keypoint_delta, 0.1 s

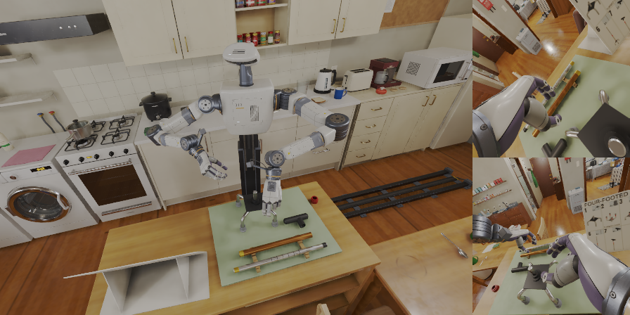R -105 636 753, 82 58 -6, -7 0 -100, 40, tips 15 19 125, 24 74 125, 7 74 125, -10 41 66, -21 39 59. L 80 739 614, -1 100 1, 20 -1 98, 42, tips 15 -18 124, 24 -75 125, 6 -76 125, -10 -40 66, -22 -40 59. Base. Camera 927, -5 59 80, 100 8 0

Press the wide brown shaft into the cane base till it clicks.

R500500500500500504499500495t500500500i500500500m500500500r500500500l500500500 L511512471493500499513500496t500500500i500500500m500500500r500500500l500500500 B500500500
